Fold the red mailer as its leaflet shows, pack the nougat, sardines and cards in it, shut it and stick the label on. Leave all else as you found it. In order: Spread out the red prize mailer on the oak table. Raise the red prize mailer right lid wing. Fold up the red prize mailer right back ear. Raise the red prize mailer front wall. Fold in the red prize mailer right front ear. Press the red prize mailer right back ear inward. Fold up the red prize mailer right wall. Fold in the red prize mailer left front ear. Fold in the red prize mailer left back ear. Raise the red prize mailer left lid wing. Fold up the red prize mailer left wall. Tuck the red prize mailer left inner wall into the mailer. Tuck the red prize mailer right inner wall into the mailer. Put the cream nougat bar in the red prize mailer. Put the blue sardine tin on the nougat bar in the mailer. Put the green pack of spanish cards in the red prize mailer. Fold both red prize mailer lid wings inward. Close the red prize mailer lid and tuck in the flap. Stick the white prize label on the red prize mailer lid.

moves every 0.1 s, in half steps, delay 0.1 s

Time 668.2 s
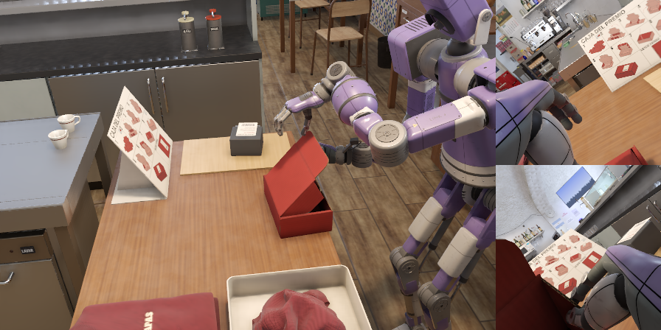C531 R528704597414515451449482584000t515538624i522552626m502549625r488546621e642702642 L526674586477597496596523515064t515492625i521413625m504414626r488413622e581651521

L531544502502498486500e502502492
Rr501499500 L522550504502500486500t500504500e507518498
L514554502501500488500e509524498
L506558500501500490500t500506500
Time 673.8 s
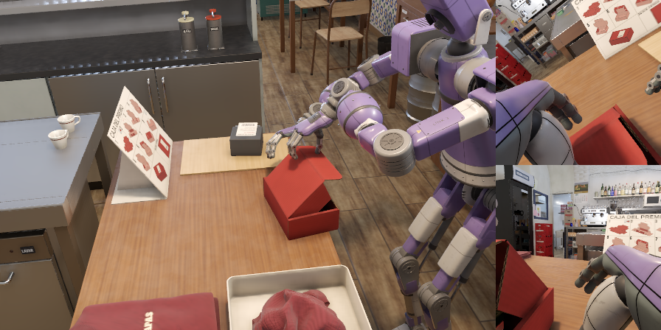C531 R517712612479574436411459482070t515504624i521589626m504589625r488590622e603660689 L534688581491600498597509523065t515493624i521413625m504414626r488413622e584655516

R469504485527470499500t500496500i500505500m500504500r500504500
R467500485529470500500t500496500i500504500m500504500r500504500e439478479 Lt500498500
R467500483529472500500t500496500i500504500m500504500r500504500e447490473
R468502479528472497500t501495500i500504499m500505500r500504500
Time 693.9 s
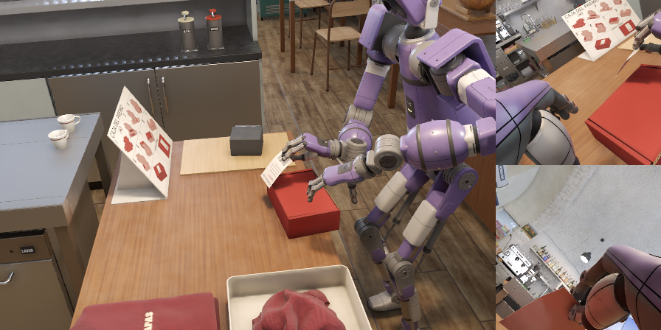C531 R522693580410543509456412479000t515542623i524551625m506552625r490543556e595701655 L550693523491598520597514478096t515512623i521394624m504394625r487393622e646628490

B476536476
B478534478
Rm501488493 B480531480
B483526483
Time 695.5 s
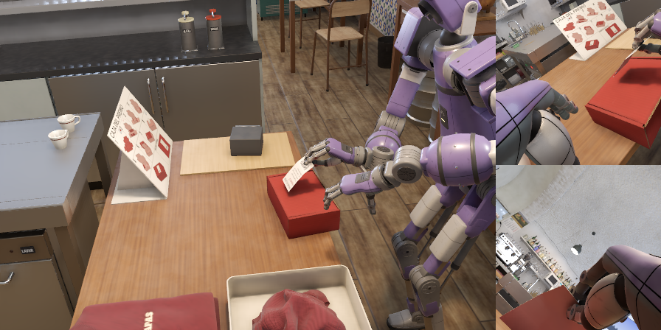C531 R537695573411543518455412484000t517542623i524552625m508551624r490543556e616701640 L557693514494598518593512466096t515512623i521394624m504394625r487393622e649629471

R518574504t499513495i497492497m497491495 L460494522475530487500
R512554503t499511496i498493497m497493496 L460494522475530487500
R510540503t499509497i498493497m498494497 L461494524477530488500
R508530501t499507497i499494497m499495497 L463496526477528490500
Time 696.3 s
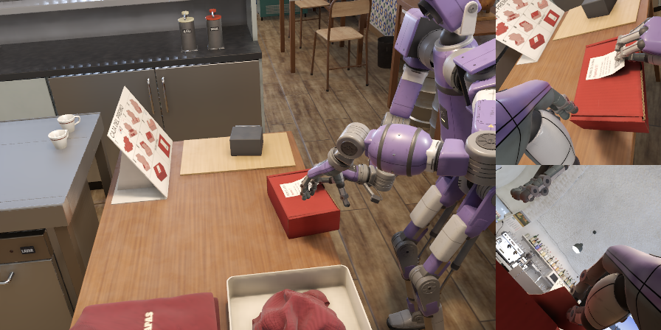C531 R540710574411543518455412484000t516540624i524552625m506551625r490543556e620702641 L542693524510599488570484430096t515512623i521394624m504394625r487393622e619640479

L469520545496530500500
Rt499505498 L471522547498528500500
L473524548498528500500
L475524546500526500500e457510532
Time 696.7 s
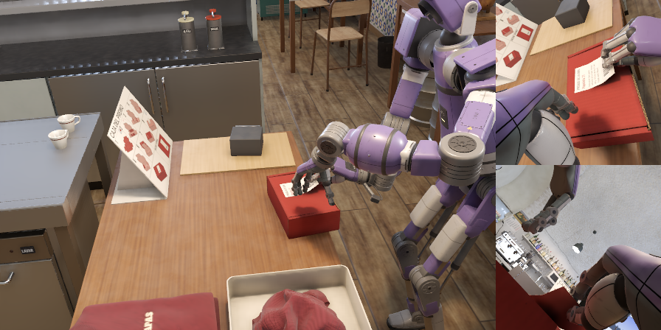C531 R540709574411543518455412484000t516540624i524552625m506552624r490543556e620702641 L536697534508598484553482417096t515512623i521394624m504394625r487393622e608644486

L485516529500516500500
L493504509500506502500
hold
hold
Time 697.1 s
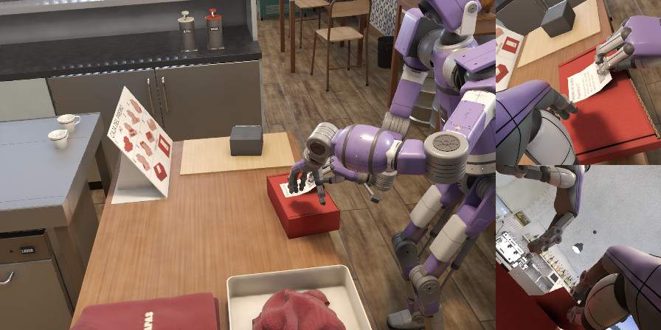C531 R540709574411543518455412484000t516540624i524552625m506551624r490543556e620702641 L534699538506598483547482413096t515512623i521394624m504394625r487393622e604644488

hold
hold
hold
hold
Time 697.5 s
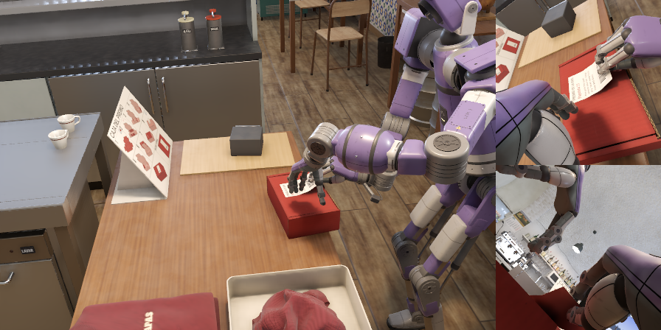C531 R540709574411543517455412484000t516540624i524552625m506551624r490543556e620702641 L534699538506598483547482414096t515512623i521394624m504394625r487393622e604644488

hold
L482522536500508500500
L467542571500514500500
L466550577500514500500
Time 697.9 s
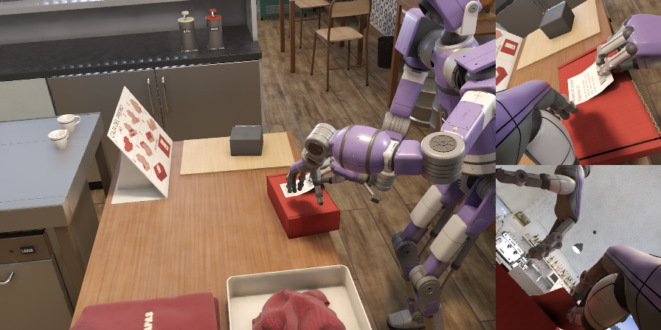C531 R541710574411543518455412484000t516540624i524552625m506551624r490543556e620702641 L531703545505598483543482411096t515512623i521394624m504394625r487393622e599647494

R500500500 L476540554500508500500
L488532535500504500500
Rm500498499 L493524525
L490514535
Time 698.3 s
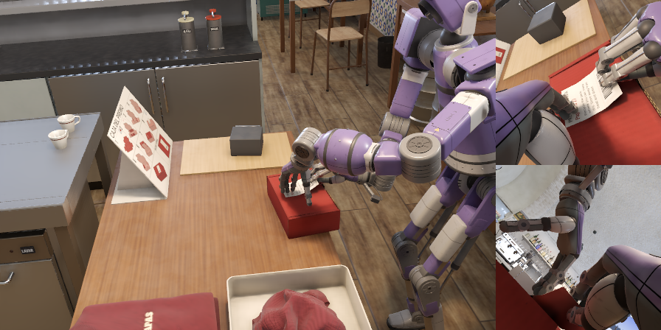C531 R540710574411543518455412484000t516540624i524552625m506552624r490543556e620702641 L527710553505598483539482410096t515512623i521394624m504394625r487393622e594651501

L491506545
L502504540
L516504522
L526504505m501497500
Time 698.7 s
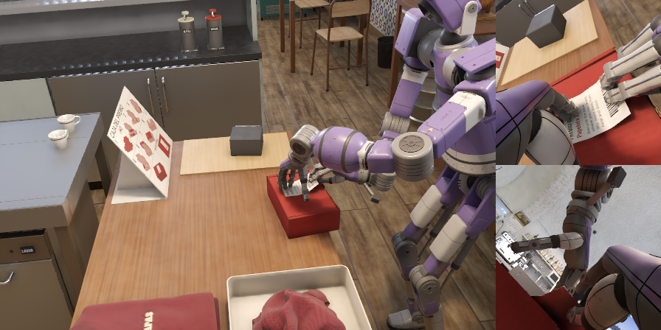C531 R540710574411543518455412484000t516540624i524552625m507552624r490543556e620702641 L527711561504598483539483410096t515512623i521394624m503395625r487393622e592652504

L529506491m501497500
L522508484e514496479
Rt499504499i499497499e491500505 L514510485e509496487
Rt500501500i500499500m500499500 L507510489m502503501e505498494
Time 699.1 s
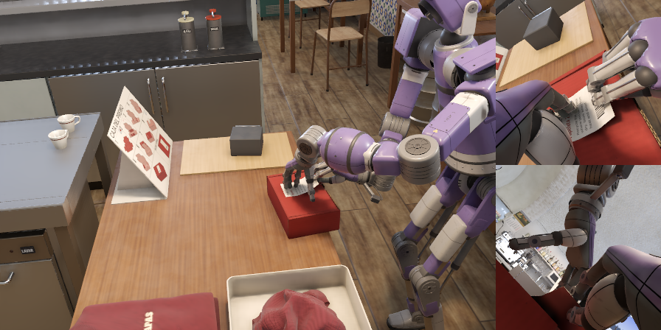C531 R541710574411543517454412484000t515540624i524552625m507552624r490543556e620702641 L531711559503599484539484410096t515512623i521394624m503388624r487393622e595652500

Rt500499500i500501500m500501500 Lm502506502
Rt500499500m500501500 Lm502507502
Rt500498500i500502500m500502500 Lm501508503
Rt500497500i500503500m500503500 Lm501509503
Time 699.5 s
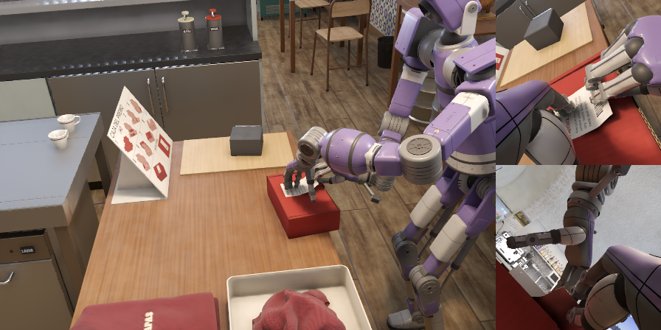C531 R541710574411543517455412484000t516539624i524553625m507553625r490543556e619702641 L531711559503599485540485409096t515512623i521394624m504389624r487393622e595651500

Rt500493500i500508500m500507500r500499502 Lm501509503
Rt499491500i500509500m500508500r500499505 Lm501510502
Rt499490500r500499505 Lm501510502
Rt499492500i500503500r500499506 Lm501510502
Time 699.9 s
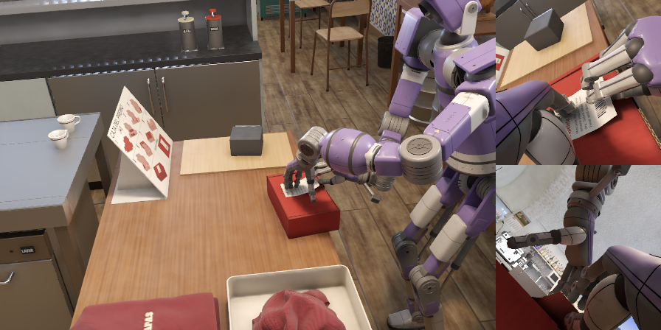C531 R541710574411543517455412484016t516530624i524562625m507561625r490542560e619702641 L531711559503599485539485409096t515512623i521394624m504391625r487393622e595652500

Rt498495500r500499505 Lm501510502
Rr500499504
Lm500509502
Rt498500501
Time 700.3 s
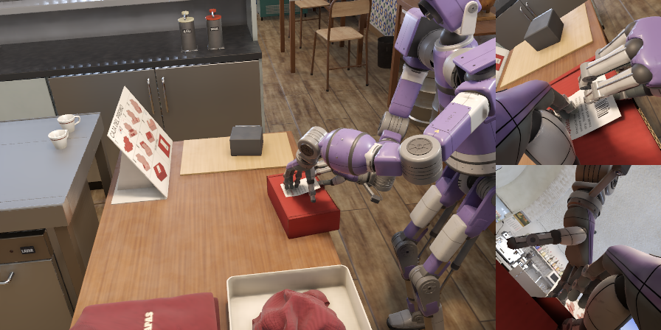C531 R541710574411543517455412484021t516526624i524563625m507562625r490540565e619702641 L531711559503599485539485409096t515512623i521394624m505394625r487393622e595652500

Rr500500501
Rt497501500
R508498501t498502500 Lm500506501
R516496504 Lm500505501
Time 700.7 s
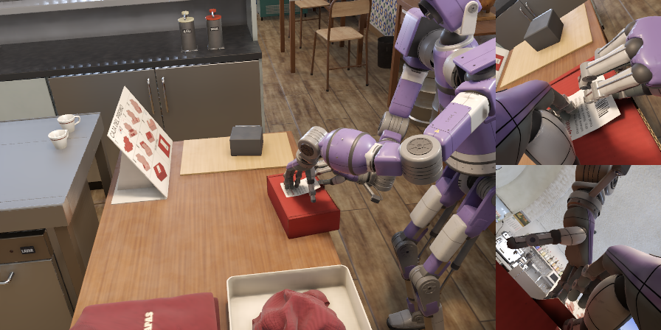C531 R541709574411543518455412484020t514527625i524563625m507562625r490540566e620702641 L531711559503599485539485409096t515512623i521394624m505397626r487393622e595651500

R526496505t499502500
R533496507t498500500i500502500m500502501 Lm498501501
R537490516 Lm498499501
R537484528t496498499i500503500m500503500 Lm497497501
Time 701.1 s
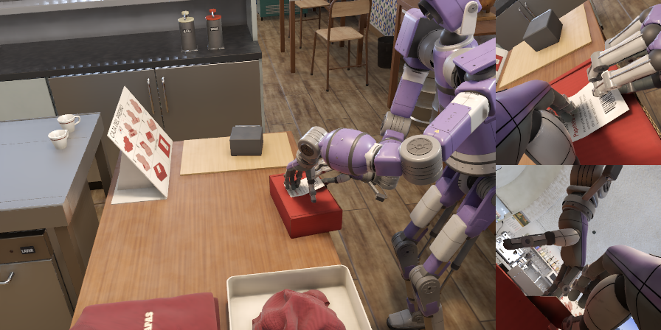C531 R546708576411543517455412484021t517528625i524564625m507563625r490540566e623703644 L531711559503599485539485409096t515512623i521394624m506400626r487393622e595651500

R530474543t497496499i500504500m500505500 Lm496495500
R514468560t501499500i500502500m500502500 Lm496494500
R497462574t502495500i500506500m500506500e501492574 Lm497493500
R486460581t501499500i500503500m500503500 Lm497493500
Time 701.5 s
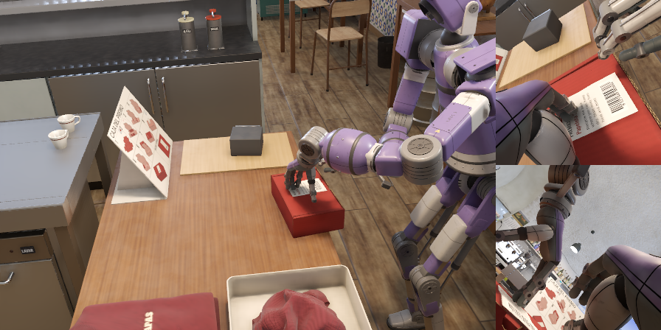C531 R551702588411543517454413484027t514525625i524568625m507568625r490540566e626703657 L532711559503599485539484409096t515512623i521394624m504398626r487393622e595651500

R477458586500500500500t501493500i500507500m500508500 Lm497493500
R477460588t500498500i500502500m500502500 L503510494m497493500
R477460590t500494500i500506500m500506500 L507506487
R477464590t500490500i500510500m500510500e491464586 L514504481m499494499
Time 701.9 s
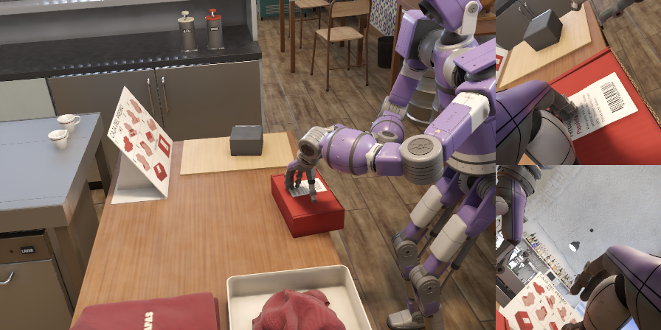C531 R546693606412543517454413484038t515520624i524574625m507574625r490540566e626698674 L532711558503599485539484409096t515512623i521394624m502393626r487393622e596651499

R477466592t500485500i500515500m500515500 L518504484
R477468586t500483500i500517500m500517500 L519504494m501501500
R488478555t500482500i500517500m499517500 L510502517m502504501
Rt500483499i500515500m499517500 L500502540m502505501
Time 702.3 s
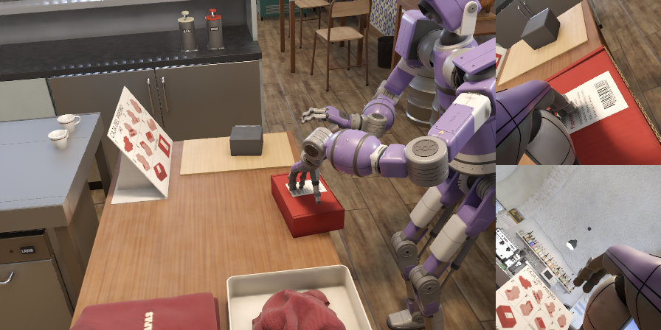C531 R542687623411543517454413483078t515501625i524594626m507594626r490540566e625690689 L535711558504599484539483410096t515512623i521394624m502389625r487393622e597651497

Rt500487498i500511499m500513500 L506504545m502504501
Ri500506499 L519504534m502502501
L538504524
L549504513
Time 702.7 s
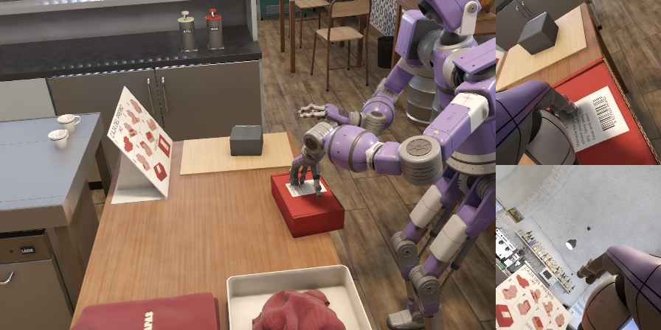C531 R542687623411543517454413484096t515488623i524606624m507606626r490540566e625690689 L538711565504599483539483410096t515512623i521394624m503394626r487393622e596652499

L545506490
L531504469
L521502452
L518496445m501503500e529482467
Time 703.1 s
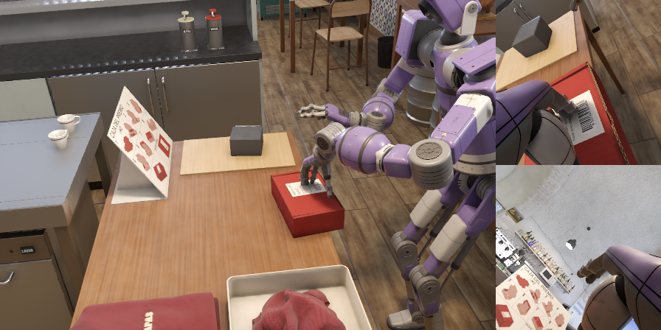C531 R542687623411543517454413484096t515488623i524606624m507607626r490540566e625690689 L545711561504599483539483410096t515512623i521394624m505392625r487393622e601652494

L517476453
L516454463500498500500m500501500
L526444460500488500500
L539442448500476498500m499499500
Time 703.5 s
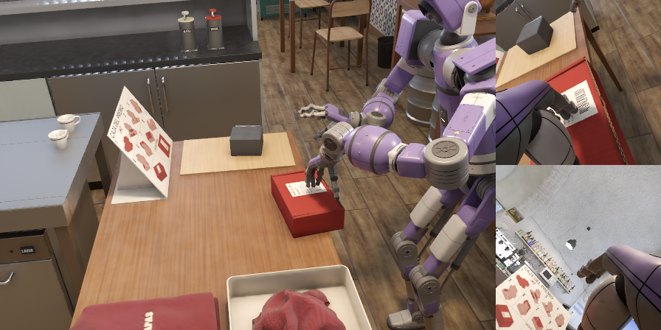C531 R542687623411543517454413484096t515488623i524606624m507607626r490540566e625690689 L549703552504599483542483411096t515512623i521394624m505394625r487393622e608646487

R500500500 L548444439500468498500
L553446435500464500500
L555448435498462500500
L553448437500462498500
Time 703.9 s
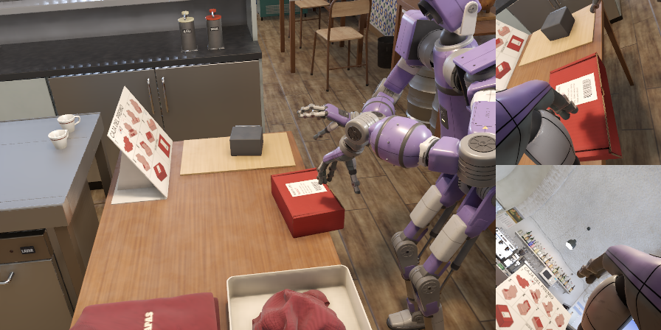C531 R542687623411543517454413484096t515488623i524606624m507607626r490540566e625690689 L560692539508599485563483424096t515512623i521394624m504394625r487393622e624638477

L551448437500462498500
L548452443500464498500
L530468465500478498500
L511488487
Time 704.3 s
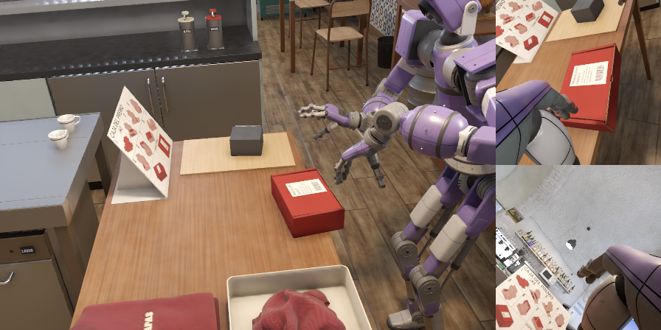C531 R542687623411543517454413484096t515488623i524606624m507607626r490540566e625690689 L569682528512599488579483441096t515512623i521394624m504394625r487393622e639631472

hold
L498502500
R503504494 L500502500500500500500
R516524461 L500500500
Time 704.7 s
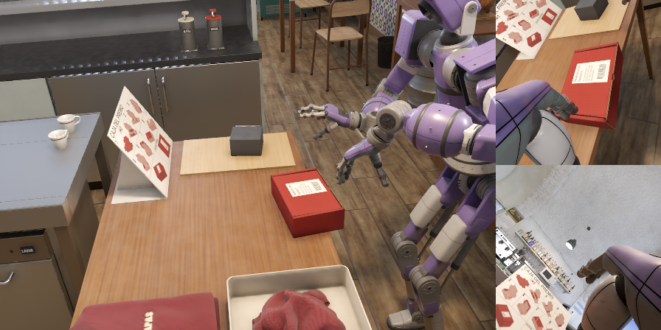C531 R542687622411543517454413484096t515488623i524606624m507607626r490540566e625690689 L569682528512598488579483441096t515512623i521394624m504394625r487393622e639631472

R531544427
R542554406
R540554404e512540417
R536554403e509532414
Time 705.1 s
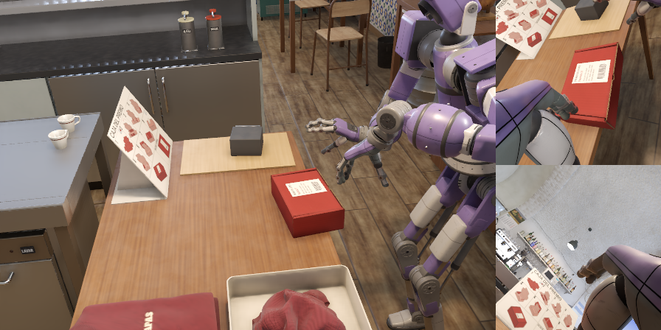C531 R550697605411543517454413484096t515488623i524606624m507607626r490540566e628699673 L569682528512598488579483441096t515512623i521394624m504394625r487393622e639631472

R532550405e507528412
R526550398e505522406
R518546397e502516404
R512540399e498508401
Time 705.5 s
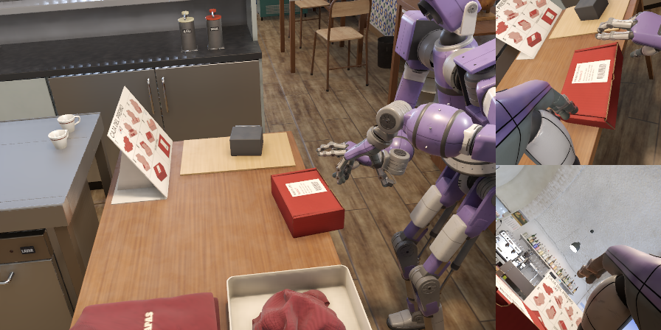C531 R555708584411543518455412484096t515488623i524606624m507607626r490540566e629704653 L569682528512598488579483441096t515512623i521394624m504394625r487393622e639631472

R503538406e495502407
R485528426e486494424
R467518448e475490445
R457510468e463488466
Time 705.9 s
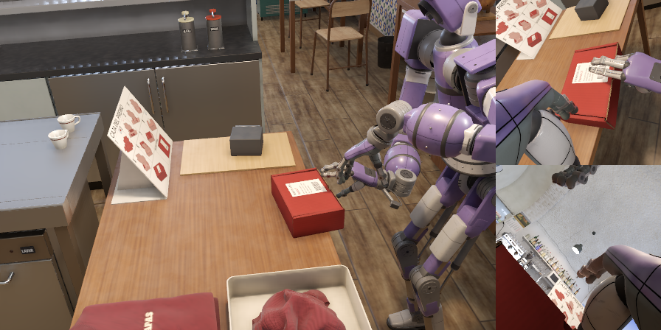C531 R553714568411543518455412484096t515488623i524606624m507607626r490540566e626703636 L569682528512598488579483441096t515512623i521394624m504394625r487393622e639631472

R456504481e454486481
R457502488e451486489
R455500489e451482489
R455502491t502502501e451482489
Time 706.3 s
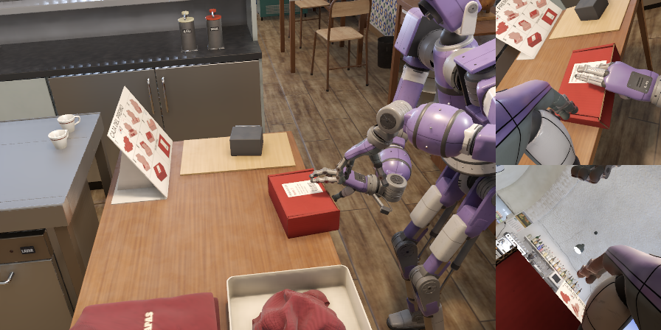C531 R544714564411543517454413484096t513486622i524606624m507607626r490540566e616700632 L569682528512598488579483441096t515512623i521394624m504394625r487393622e639631472

R462498496t503503502e460484494
R505494511e496502518
R551488531t503504502e526516543
R568478545t500501501
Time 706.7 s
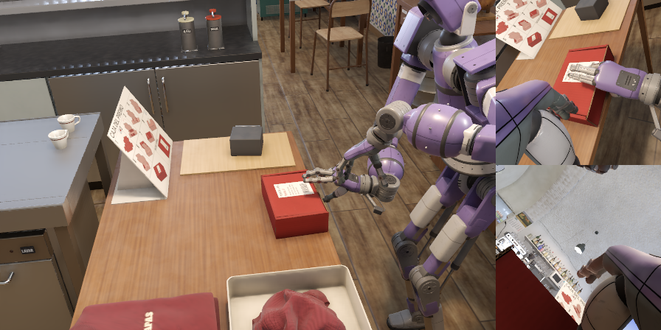C531 R544713566412543517454413484096t516489623i524606624m507607626r490540566e614700636 L569682528512598488579483441096t515512623i521394624m504394625r487393622e639631472

R555466552t499499500
R543462555
R538458558
R536458558
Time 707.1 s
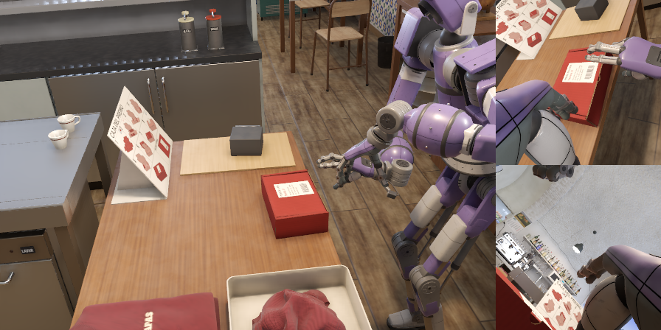C531 R555705578412544517454413484096t515488623i524606624m507607626r490540566e620702649 L569682528512598488579483441096t515512623i521394624m504394625r487393622e639631472

R537460556e512498558
R523476534
hold
R500500500
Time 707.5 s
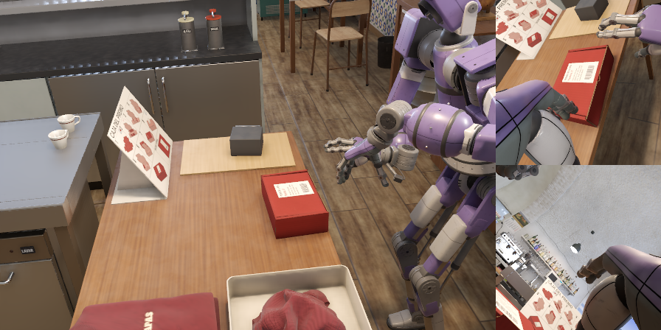C531 R560700585411543517454413484096t515488623i524606624m507607626r490540566e621702657 L569682528512598488579483441096t515512623i521394624m504394625r487393622e639631472

hold
hold
hold
hold
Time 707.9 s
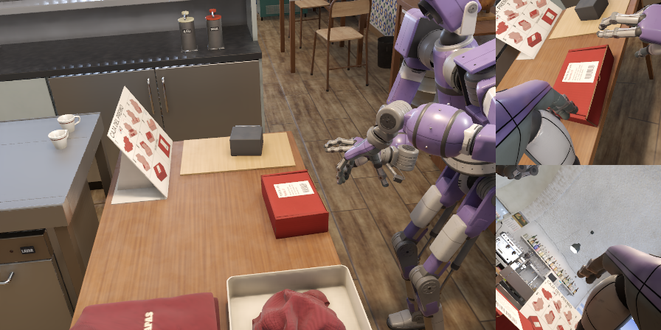C531 R560700585411543517454413484096t515488623i524606624m507607626r490540566e622702657 L569682528512598488579483441096t515512623i521394624m504394625r487393622e639631472

hold
hold
hold
hold
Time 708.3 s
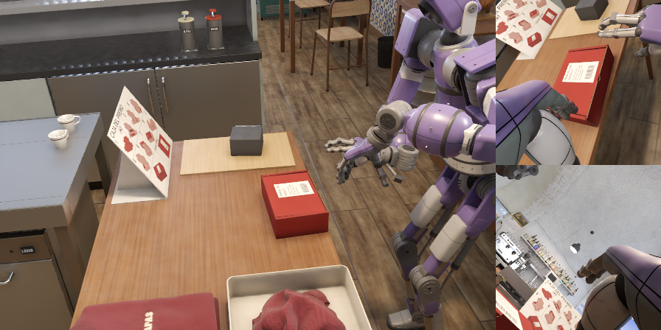C531 R560700585411543517454413484096t515488623i524606624m507607626r490540566e622702657 L569682528512598488579483441096t515512623i521394624m504394625r487393622e639631472

done
